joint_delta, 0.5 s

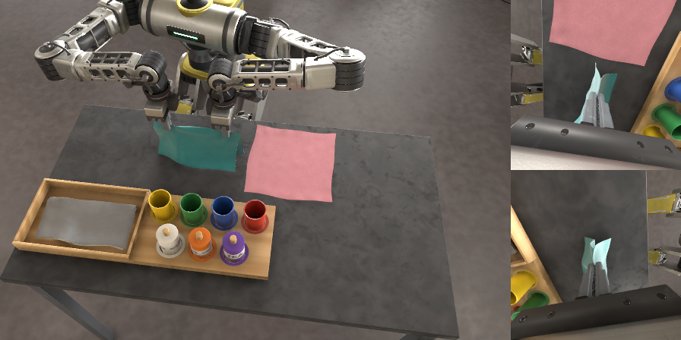R joints 92 11 -79 108 95 -100 -5, 327 25 114, 1 1 -100, -97 -23 -1, 2. L joints 124 58 -110 137 108 -83 -2, 291 191 113, 0 -1 -100, 98 22 0, 2. Torso joints 303. Base. Camera 952 533 1003, -53 -20 -82, -36 93 0

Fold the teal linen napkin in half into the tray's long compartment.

R599549494484573508447501 L545427548427573467506502 B500500500
